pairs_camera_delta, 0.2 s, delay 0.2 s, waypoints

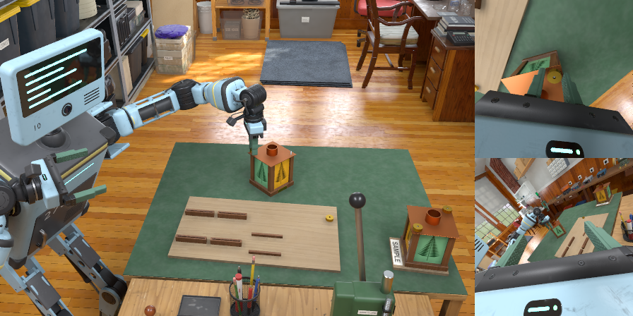R -348 31 1093, 82 -26 50, 52 72 -47, 110. L 58 -33 1657, 2 84 54, -19 -53 83, 33. Base. Camera 1028, -2 -84 -54

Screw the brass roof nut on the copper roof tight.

R: rotation rx=+0.0 ry=-0.1 rz=+0.1 | L: position x=+0 y=+1 z=+1 rotation rx=-1.4 ry=-41.6 rz=-27.1 | base forward=+0 left=+1 turn_left=+0.0
